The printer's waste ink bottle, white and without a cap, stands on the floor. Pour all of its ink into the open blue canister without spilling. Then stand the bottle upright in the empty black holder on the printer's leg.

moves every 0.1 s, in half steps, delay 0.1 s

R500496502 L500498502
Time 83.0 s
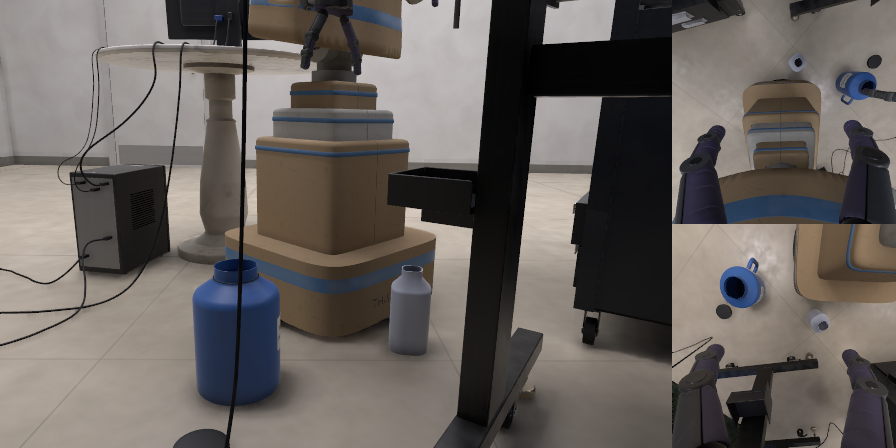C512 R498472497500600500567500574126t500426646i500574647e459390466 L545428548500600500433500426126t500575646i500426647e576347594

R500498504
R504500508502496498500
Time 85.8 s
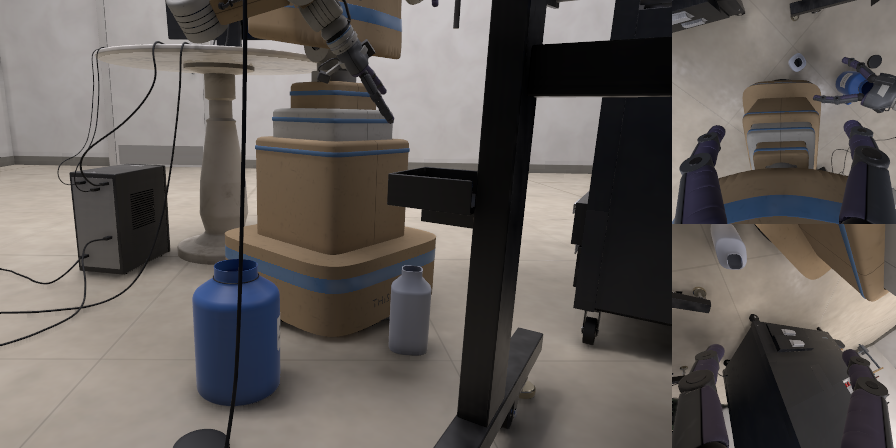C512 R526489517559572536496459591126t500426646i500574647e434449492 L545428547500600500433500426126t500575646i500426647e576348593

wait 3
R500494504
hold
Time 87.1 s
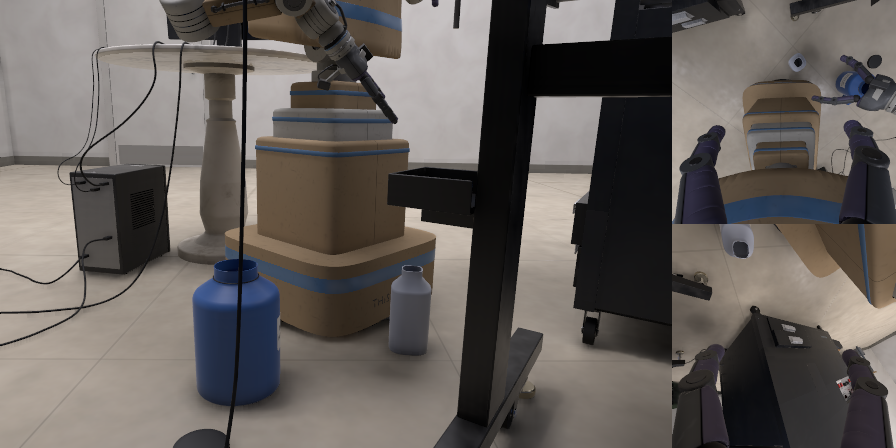C512 R527491518564570532488468594126t500426646i500574647e429448494 L545428547500600500433500426126t500575646i500426647e576348593

R504524502477494483500
R504530502475496485500
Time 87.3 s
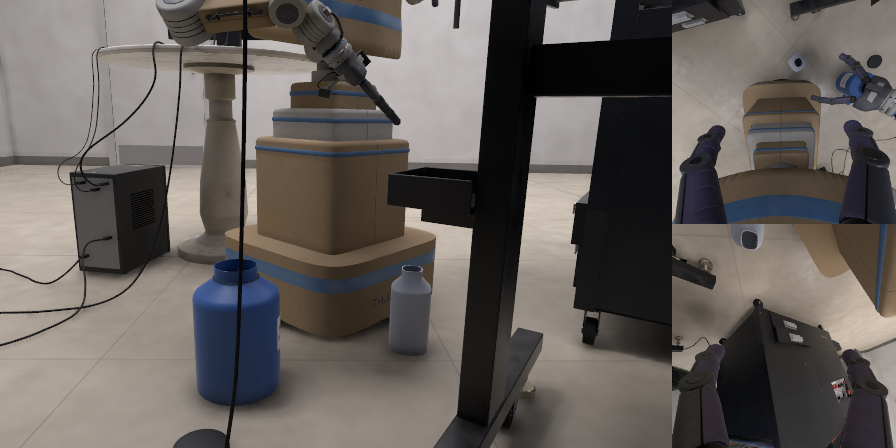C512 R527493518568568528483477596126t500426646i500574647e426449498 L545428547500600500433500426126t500575646i500426647e575348593

R506536502476496489500
R508542502478498491500
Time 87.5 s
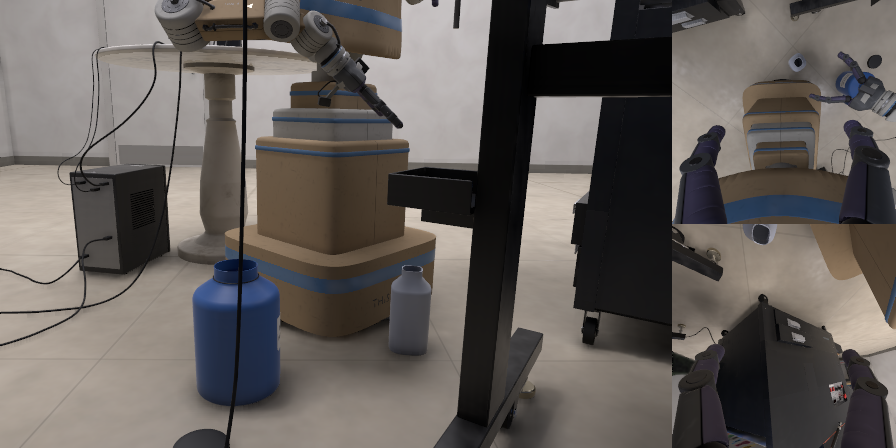C512 R528497518571567523481487597126t500426646i500574647e424451502 L545428547500600500433500426126t500575646i500426647e575348593

R512552500480500495500
R514564499482502499500
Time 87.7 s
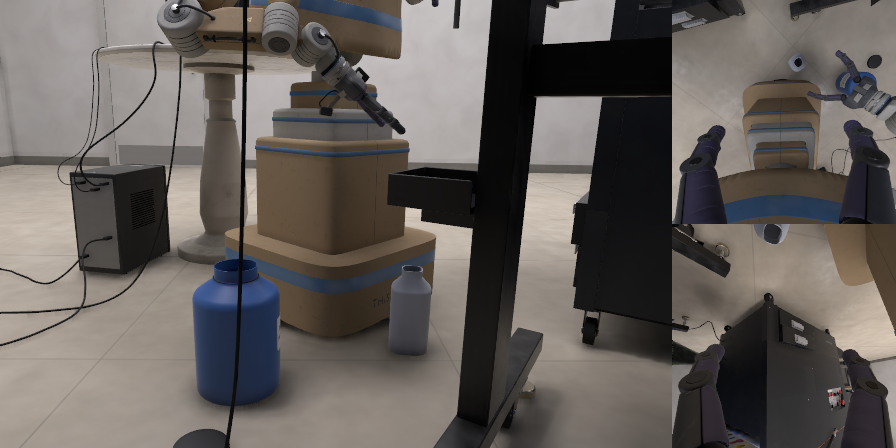C512 R529502517572566519480494598126t500426646i500574647e423454507 L545428547500600500433500426126t500575646i500426647e575348593

R520574499486506507500
R524578499492508510500
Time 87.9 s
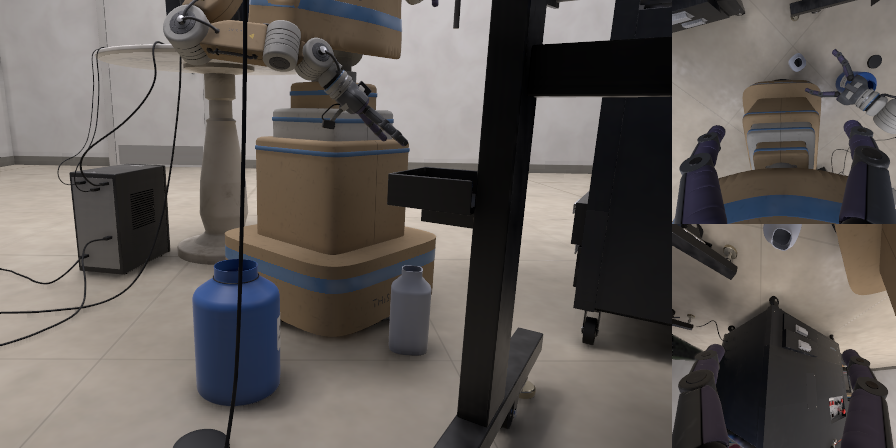C512 R531510517572568514480500598126t500426646i500574647e424457513 L545428547500600500433500426126t500575646i500426647e575348593

R522562499496508510500
R514542499498506508500
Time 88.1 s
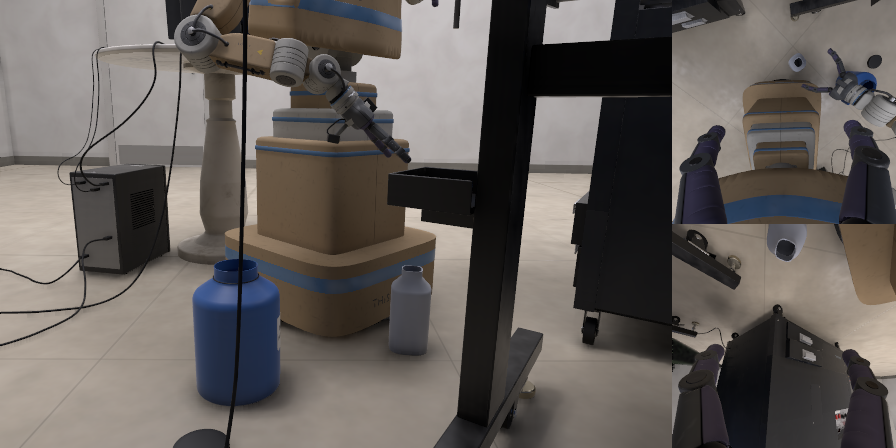C512 R533519516570571511483501599126t500426646i500574647e428461517 L545428547500600500433500426126t500575646i500426647e575348593

R506520502500504506500
R502504500500502502500
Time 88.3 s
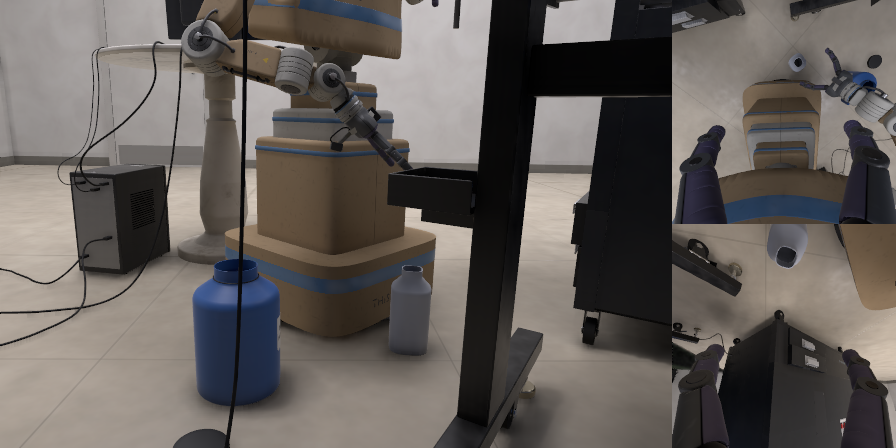C512 R534523516568573510485501599126t500426646i500574647e431463518 L545428547500600500433500426126t500575646i500426647e575348593

hold
hold
hold
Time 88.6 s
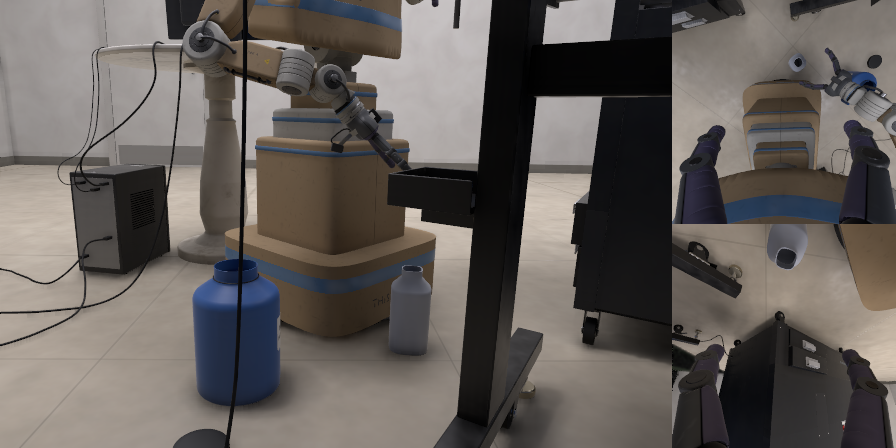C512 R534523516568573510485501599126t500426646i500574647e431463518 L545428547500600500433500426126t500575646i500426647e575348593

hold
R500500502 L500500504
R500508502e502508494 L500508504e504514496
R498518502e500518488 L500520502e506528494
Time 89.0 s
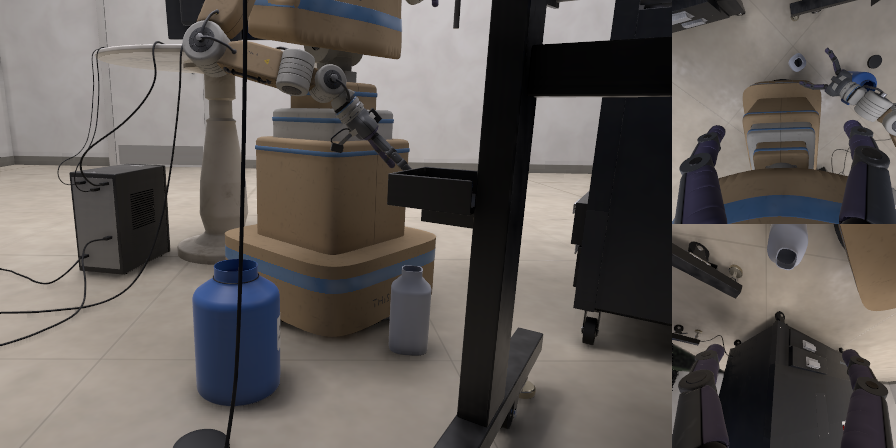C512 R534523516568573510485501599126t500426646i500574647e431463519 L545428548500600500433500426126t500575646i500426647e576348593

R498530502e499528484 L500530500e508538492
R498540502500500500500e501534486 L500542500500500502500e510548490
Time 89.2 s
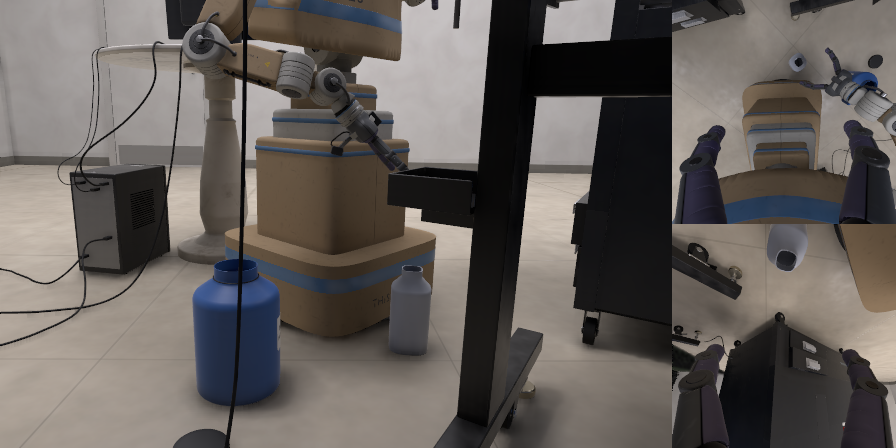C512 R534526516568573510486500599126t500426646i500574647e431465518 L545430548500600500433500426126t500575646i500426647e576350593

R500548502e504538488 L502556502502500504500e513556485
R500550502e504542490 L504562502504500504500e515560483
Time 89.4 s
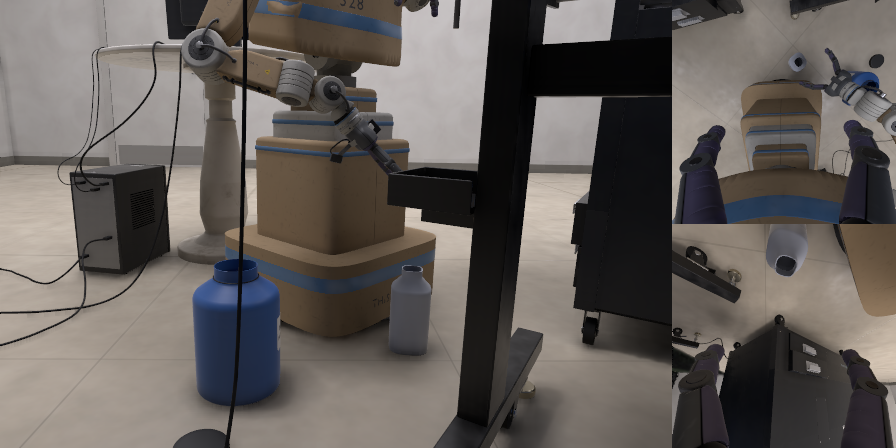C512 R534530516568573510486500599126t500426646i500574647e431468516 L545435547499600500433500426126t500575646i500426647e577355592

R498546502500500500500e502540490 L504558500504500504500e513558483
R498540502e502538492 L502552500504500504500e513554485
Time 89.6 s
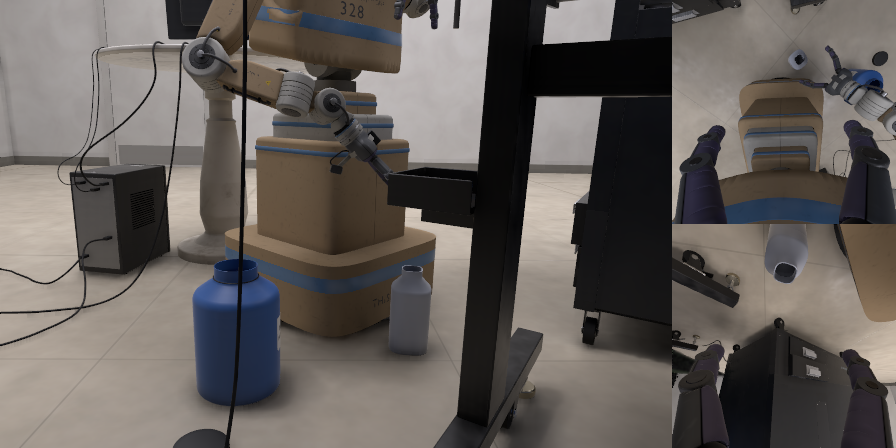C512 R534536516568573510486500599126t500426646i500574647e431473515 L545442547498600502433500426126t500575646i500426647e579362590

R500536502e502538492 L502548500502500504500e512552488
R500538502e502540492 L502548500502500504500e514552487
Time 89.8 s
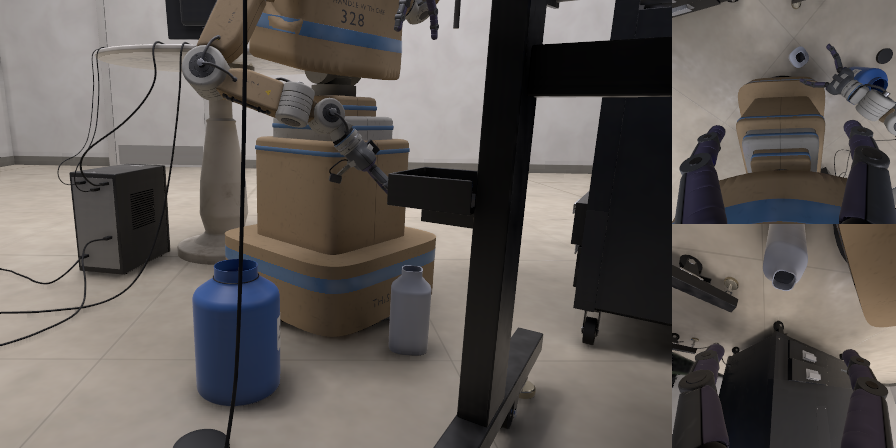C512 R534541517568573510486500599126t500426646i500574647e431477514 L545448547496600504433500426126t500575646i500426647e581368588

R500540502e502540494 L502550500504500504500e514554487
R500538502500500500500e502540494 L502550500504500504500e512554488
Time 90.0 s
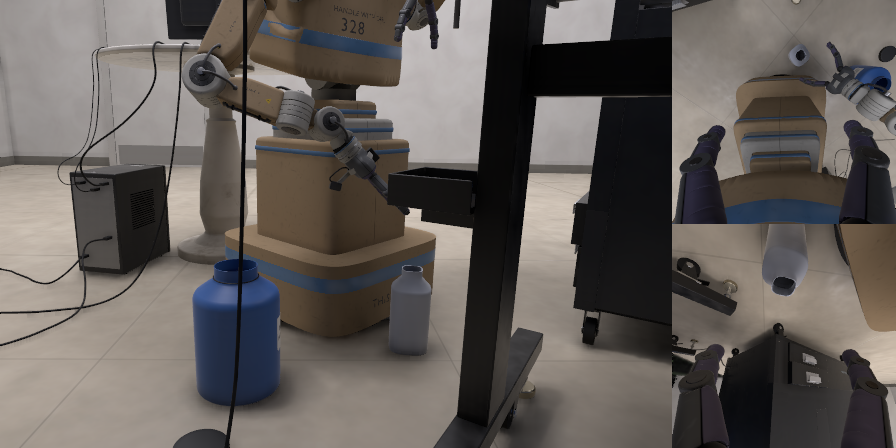C512 R534545517567573510486500599126t500426646i500574647e431481514 L546453547495600505433500426126t500575646i500426647e582373587

R500538502e502540492 L502550500504500504500e514554487
R498540500e502540492 L502552500504500504500e516558487
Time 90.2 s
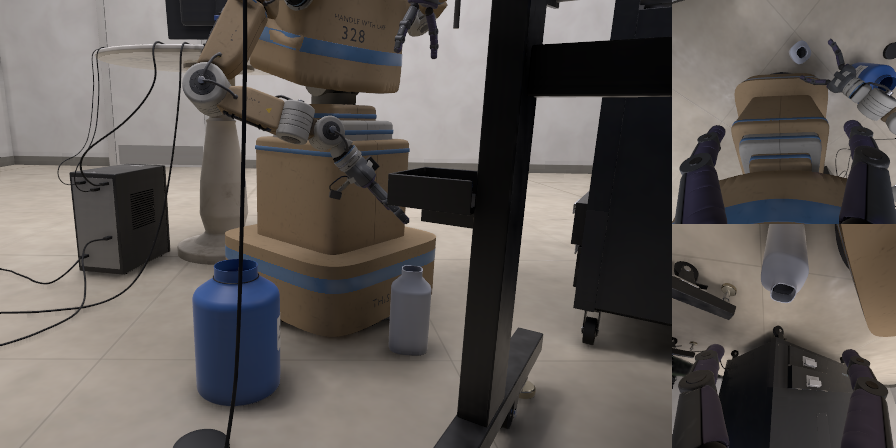C512 R534550517568573510486500599126t500426646i500574647e431485513 L546459546493600506433500426126t500575646i500426647e583379586

R500538500e502540494 L502552500504500504500e516556487
R500540500e502542494 L502552500504500506500e516556487
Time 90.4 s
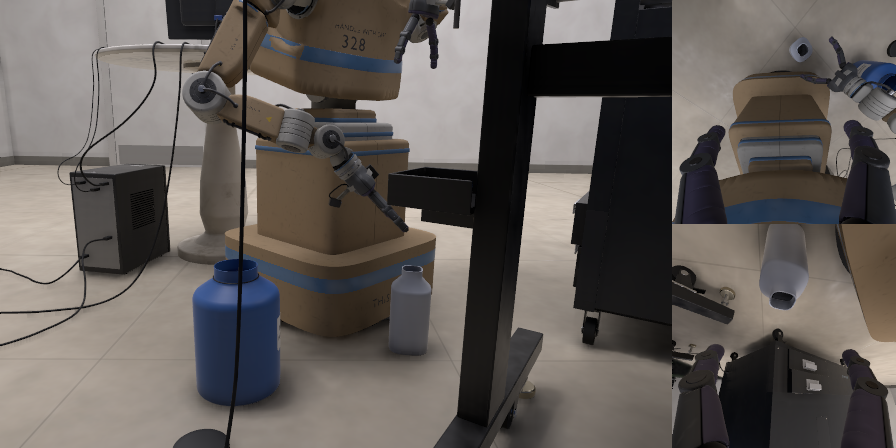C512 R534555517567573510485500599126t500426646i500574647e431489512 L546465546492599508433500426126t500575646i500426647e585385584

R500538500e502540492 L502550500e516556487
R500536502e502540492 L502552500502500504500e516556487
